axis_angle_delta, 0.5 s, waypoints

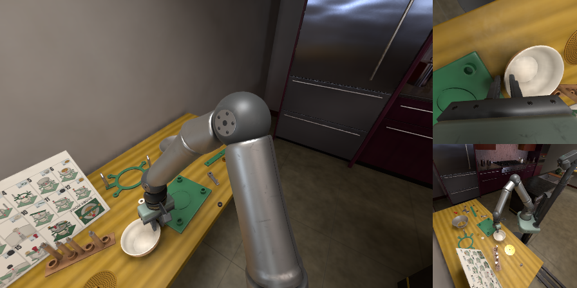R 408 242 47, -7 14 -99, -43 89 16, 19. Base. Camera 16 127 703, 75 -21 -62, -26 -96 0

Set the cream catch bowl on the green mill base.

position: 0.0 0.0 -0.1; rotation: 0.16 -0.87 -0.46 0.1; gripper: 1.6
base: 0.0 0.0 0.0
